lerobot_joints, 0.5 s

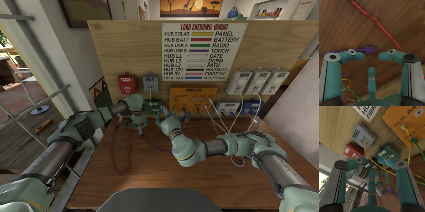R joints 67 29 -91 132 8 -101 -72, 546 -18 257, 95 31 0, 5 -16 -99, 32, tips 0 -24 147, 21 12 146, -21 12 146. L joints 76 19 -81 66 110 -107 -28, 606 131 48, 0 0 -100, 30 96 0, 36, tips 0 26 132, 23 -13 133, -22 -13 132. Torso joints 359. Base. Head 0 36. Camera 115 0 609, 81 0 -59, 0 -100 0
{"right_j1.pos": 67.2, "right_j2.pos": 29.3, "right_j3.pos": -91.4, "right_j4.pos": 131.7, "right_j5.pos": 8.1, "right_j6.pos": -100.8, "right_j7.pos": -72.4, "right_grip.pos": 22, "right_thumb_x.pos": 0.0, "right_thumb_y.pos": -23.6, "right_thumb_z.pos": 146.7, "right_index_x.pos": 21.0, "right_index_y.pos": 12.0, "right_index_z.pos": 146.4, "right_middle_x.pos": -20.7, "right_middle_y.pos": 12.1, "right_middle_z.pos": 146.4, "left_j1.pos": 75.9, "left_j2.pos": 19.2, "left_j3.pos": -80.7, "left_j4.pos": 65.6, "left_j5.pos": 110.1, "left_j6.pos": -107.3, "left_j7.pos": -27.6, "left_grip.pos": 25, "left_thumb_x.pos": 0.0, "left_thumb_y.pos": 25.7, "left_thumb_z.pos": 132.2, "left_index_x.pos": 22.7, "left_index_y.pos": -13.0, "left_index_z.pos": 132.7, "left_middle_x.pos": -22.2, "left_middle_y.pos": -13.4, "left_middle_z.pos": 132.2, "t1.pos": 358.8, "forward.pos": 0.0, "left.pos": 0.0, "turn_left.pos": 0.0, "pan.pos": 0.1, "tilt.pos": 36.0}

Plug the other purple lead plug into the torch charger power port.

{"right_j1.pos": 67.2, "right_j2.pos": 29.4, "right_j3.pos": -91.5, "right_j4.pos": 131.7, "right_j5.pos": 8.0, "right_j6.pos": -100.7, "right_j7.pos": -72.4, "right_grip.pos": 22, "right_thumb_x.pos": 0.0, "right_thumb_y.pos": -23.5, "right_thumb_z.pos": 146.7, "right_index_x.pos": 20.9, "right_index_y.pos": 11.9, "right_index_z.pos": 146.4, "right_middle_x.pos": -20.4, "right_middle_y.pos": 12.0, "right_middle_z.pos": 146.3, "left_j1.pos": 73.2, "left_j2.pos": 19.8, "left_j3.pos": -80.7, "left_j4.pos": 66.1, "left_j5.pos": 107.2, "left_j6.pos": -104.7, "left_j7.pos": -28.2, "left_grip.pos": 25, "left_thumb_x.pos": 0.0, "left_thumb_y.pos": 25.6, "left_thumb_z.pos": 132.2, "left_index_x.pos": 22.7, "left_index_y.pos": -13.0, "left_index_z.pos": 132.6, "left_middle_x.pos": -22.2, "left_middle_y.pos": -13.5, "left_middle_z.pos": 132.2, "t1.pos": 358.8, "forward.pos": 0.1, "left.pos": 0.1, "turn_left.pos": 0.0, "pan.pos": 0.1, "tilt.pos": 36.0}
